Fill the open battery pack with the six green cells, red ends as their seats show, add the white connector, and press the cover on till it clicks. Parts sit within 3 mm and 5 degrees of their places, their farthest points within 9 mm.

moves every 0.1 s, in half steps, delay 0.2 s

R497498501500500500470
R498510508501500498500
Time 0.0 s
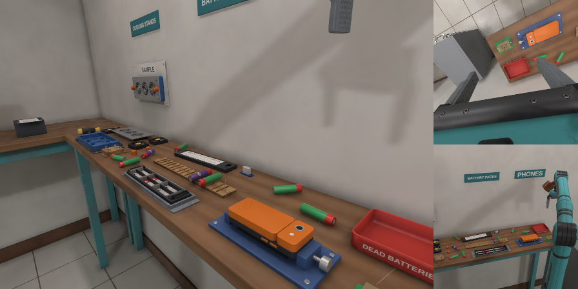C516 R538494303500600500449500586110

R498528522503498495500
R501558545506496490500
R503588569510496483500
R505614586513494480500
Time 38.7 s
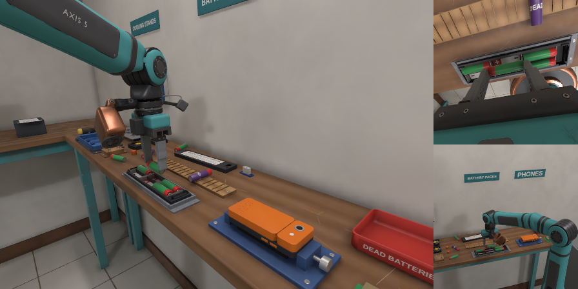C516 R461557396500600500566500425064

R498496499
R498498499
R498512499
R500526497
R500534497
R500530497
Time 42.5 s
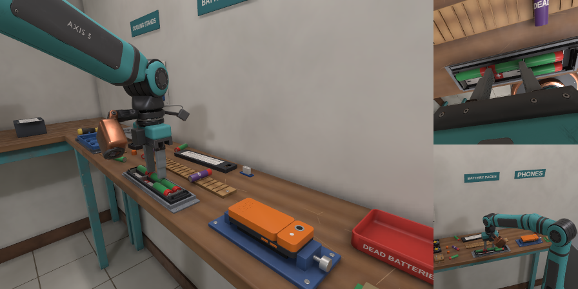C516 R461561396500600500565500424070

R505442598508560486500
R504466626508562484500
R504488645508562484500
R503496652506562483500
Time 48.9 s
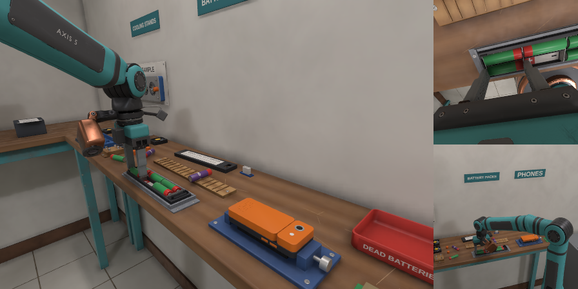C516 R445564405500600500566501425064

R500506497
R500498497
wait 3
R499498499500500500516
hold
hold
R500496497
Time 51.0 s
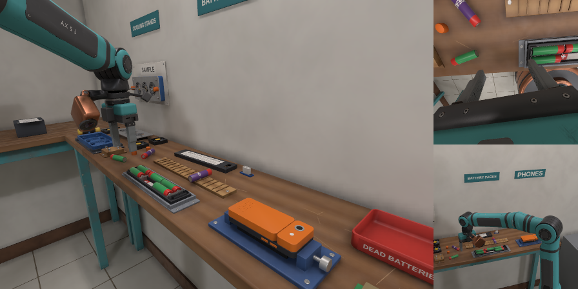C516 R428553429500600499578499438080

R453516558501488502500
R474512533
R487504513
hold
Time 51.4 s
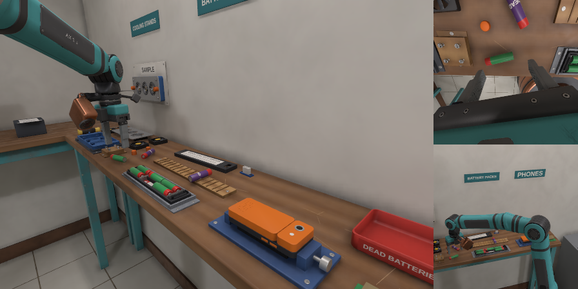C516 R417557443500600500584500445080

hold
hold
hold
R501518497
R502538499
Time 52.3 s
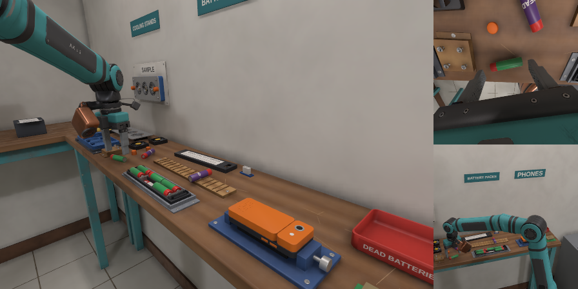C516 R417564444500600500584500445080

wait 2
R499498498
hold
R499498498500500500460
R501498497500500500460
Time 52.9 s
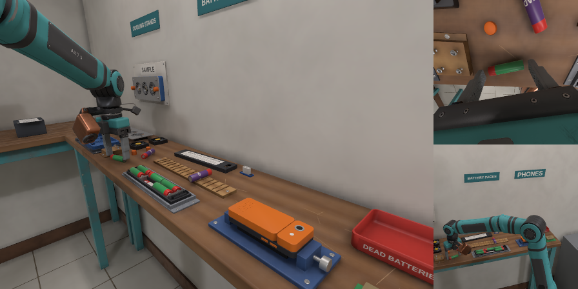C516 R417566444500600500584500445080

R501496497500500500460
R501496497502500499490
R499496498502500499490
R499496498500500500490
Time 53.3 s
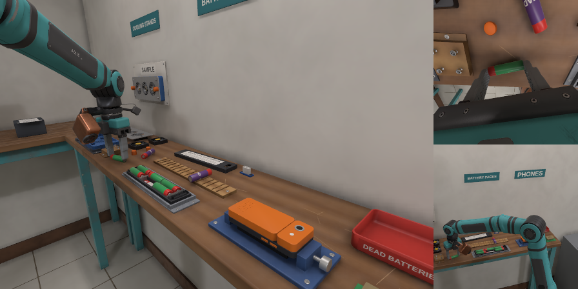C516 R417566444500600500584500445064

hold
hold
hold
hold
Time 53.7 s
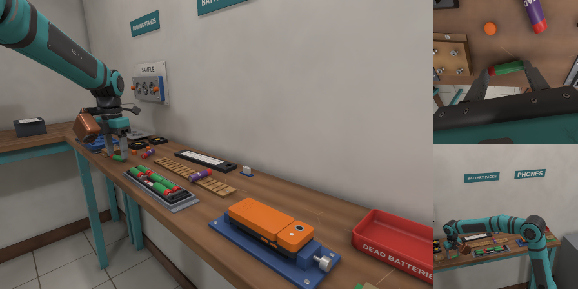C516 R417566444500600500584500445064

hold
R501476497
R503452493502502499500
R518424472502508499500
R537412447502514499500
R563428414500518500500
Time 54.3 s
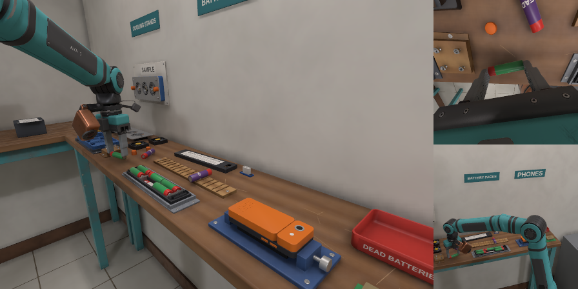C516 R418559442500600500583500444064

R582458391500518500500
R594482375500518500500
R598494369500516500500
R599498366499516498500
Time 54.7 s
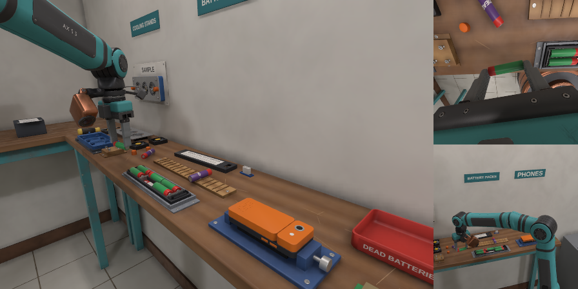C516 R432552425500600501576501435064

R599502367499516498500
R597510372499518499500
R590518379499516499500
R571524404499514499500
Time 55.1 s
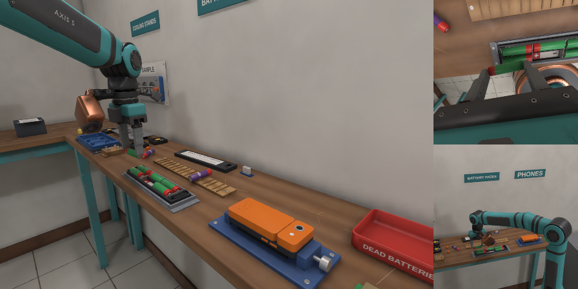C516 R446552406500600501571501429064

R551524430499510499500
R529516459
R514508481
hold
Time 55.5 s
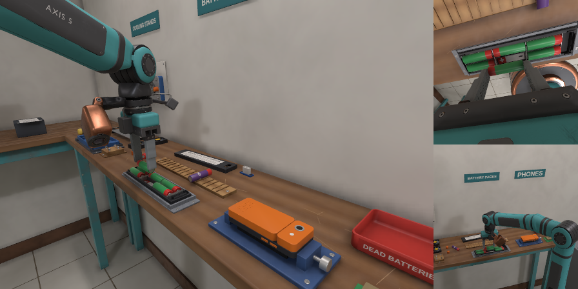C516 R456556393500600500566500425064

hold
hold
R500512497
R500526497
R500536497
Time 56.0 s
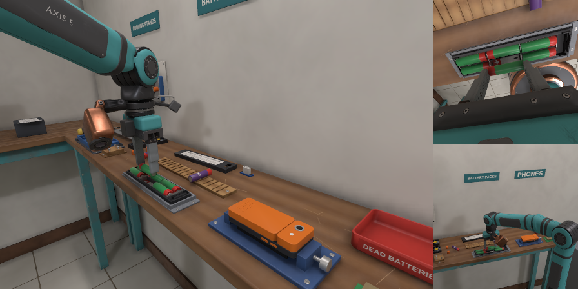C516 R456557393500600500566500425064

R498532499
R497520497
hold
R500502497
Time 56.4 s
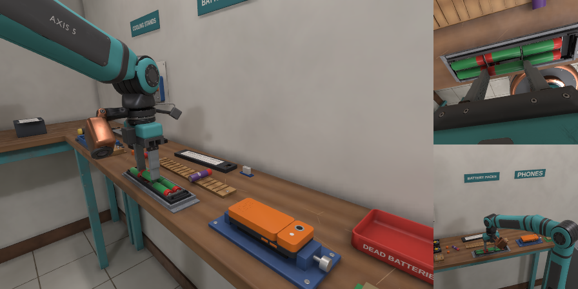C516 R456562393500600500566500425064

hold
hold
R500500497500500500510
R500500497500500500506
hold
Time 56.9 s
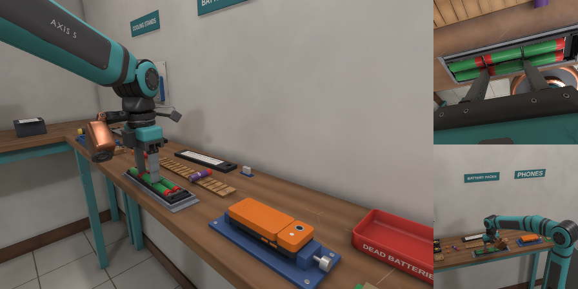C516 R456563393500600500566500425067

R498498499
R498494499
R498484499
R500480497
hold
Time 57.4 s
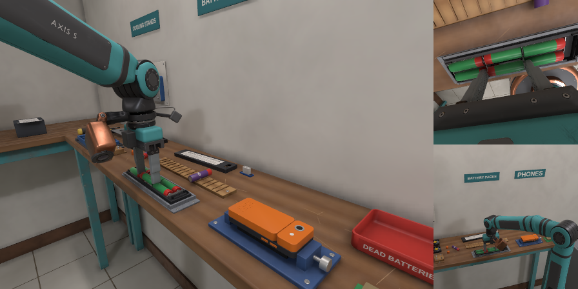C516 R456563393500600500566500425070

hold
hold
hold
R498506499500500500466
R498516499
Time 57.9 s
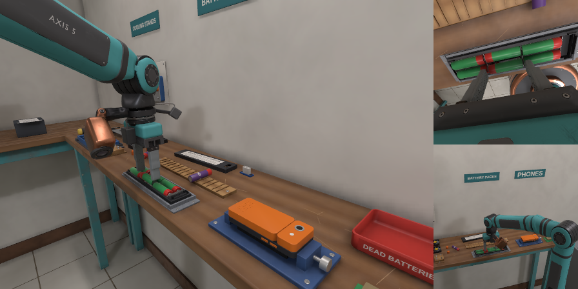C516 R456561393500600500566500425070

R498522499
R500524497
R500520497
hold
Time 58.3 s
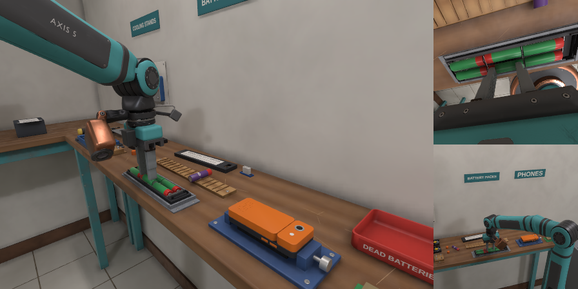C516 R456563393500600500566500425037

R500506497
R500498497
hold
hold
hold
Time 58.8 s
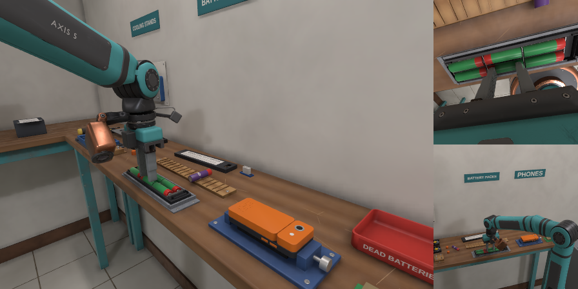C516 R456563393500600500566500425036

R501478498500500500503
R506458500501500498500
R530438505507502492500
R562432512512502486500
R602448519514504483500
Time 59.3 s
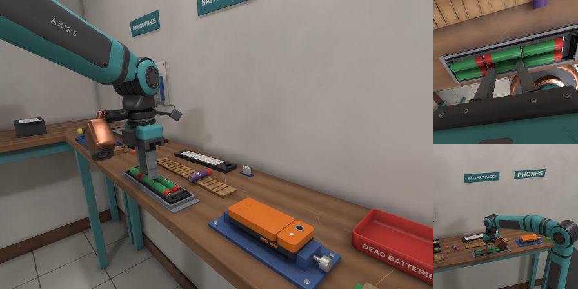C516 R458558393501600501566500425039

R630470523514504483500
R647488528515504484500
R653496529515504481500
R653498529515504481500
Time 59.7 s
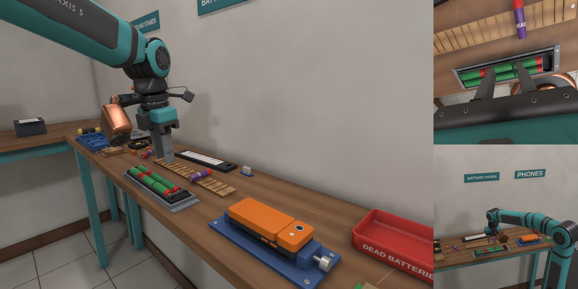C516 R476552397510599508564500423039

R652502527514504481500
R646508527514504480500
R635516523514504482500
R607520518511504486500
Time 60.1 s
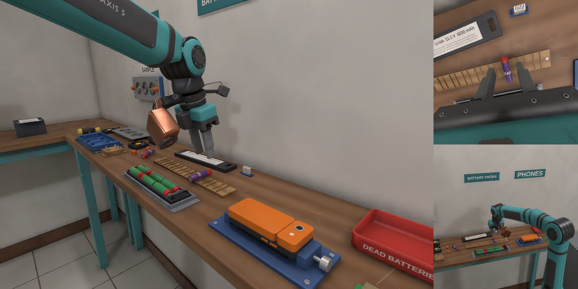C516 R498552401518597515563500422039

R576520512509502489500
R543514507
hold
hold
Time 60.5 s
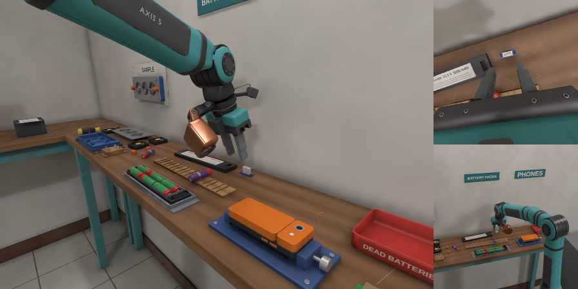C516 R516556405526594521562501421039

hold
hold
R506518502
R511536506
R514548509
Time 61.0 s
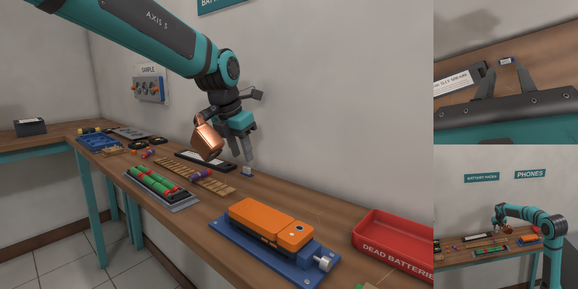C516 R517557405527594521562500421039

R512544509
R507528505
hold
hold
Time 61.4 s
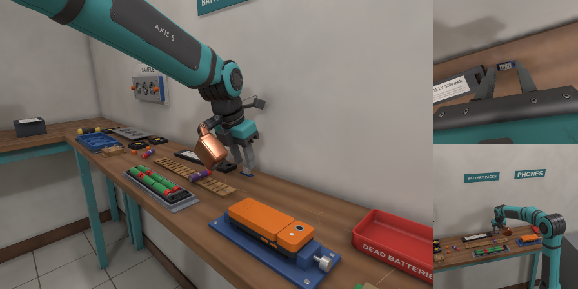C516 R519565407527594521562500421039

hold
R501498498500500500461
hold
hold
